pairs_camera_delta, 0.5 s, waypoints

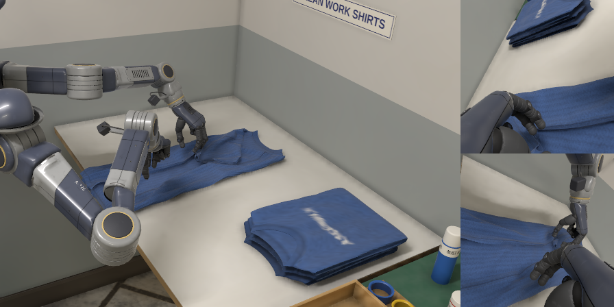R -220 41 1496, -6 83 56, 12 -55 82, 38, tips 15 20 124, 23 73 125, 7 73 125, -10 40 66, -21 39 60. L -129 -24 1740, -9 87 48, -93 -24 26, 29, tips 15 -25 124, 23 -69 125, 6 -69 125, -10 -40 66, -22 -39 59. Base. Camera 1692, 7 -88 -47

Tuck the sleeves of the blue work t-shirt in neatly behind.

R: position x=+0 y=+0 z=+0 grip=+1 thumb thumb_x=+0 thumb_y=+0 thumb_z=+0 index index_x=+0 index_y=+1 index_z=+0 middle middle_x=+0 middle_y=+0 middle_z=+0 ring ring_x=+0 ring_y=+0 ring_z=+0 little little_x=+0 little_y=-1 little_z=+0 | L: position x=+30 y=-2 z=-9 rotation rx=+0.6 ry=-11.2 rz=-7.5 grip=-1 thumb thumb_x=+0 thumb_y=+0 thumb_z=+0 index index_x=+0 index_y=-1 index_z=+0 middle middle_x=+0 middle_y=+0 middle_z=+0 ring ring_x=+0 ring_y=+0 ring_z=+0 little little_x=+0 little_y=+0 little_z=-1 | base forward=+1 left=+0 turn_left=+0.0
